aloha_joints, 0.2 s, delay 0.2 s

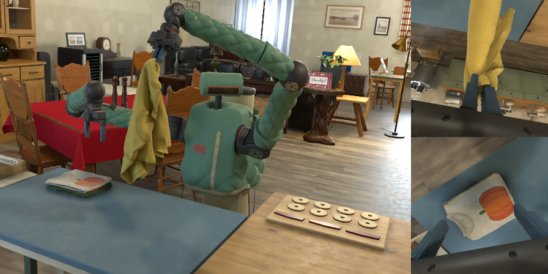R joints 111 73 -83 125 109 -105 72, 563 -373 219, 5 4 -100, 28 96 5, 110. L joints 141 27 -98 83 105 -89 51, 771 63 594, 57 -4 -82, 7 100 0, 7. Torso joints 440. Base. Camera 2073 886 746, -88 -41 -25, -44 90 6
[2.453, 0.480, -1.710, 1.441, 1.834, -1.558, 0.886, 0.06, 1.934, 1.270, -1.446, 2.179, 1.910, -1.825, 1.254, 1.00, 0.440, 0.000, 0.000, 0.000]

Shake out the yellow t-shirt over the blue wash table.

[2.423, 0.503, -1.668, 1.438, 1.876, -1.533, 0.707, 0.06, 1.904, 1.285, -1.403, 2.175, 1.877, -1.671, 1.047, 0.95, 0.439, 0.000, 0.000, 0.000]
